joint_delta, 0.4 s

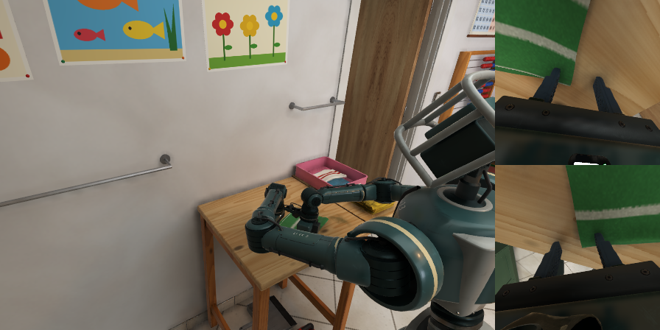R joints 67 7 -81 83 72 -88 46, 427 56 19, -7 11 -99, 45 -88 -13, 56. L joints 75 22 -87 72 75 -84 -103, 547 120 15, 3 4 -100, -45 89 2, 56. Torso joints 412. Base. Camera -155 694 762, 76 -49 -43, -54 -84 1

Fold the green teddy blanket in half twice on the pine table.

R497541488566508487432501 L485528505581492479648499 B500500500
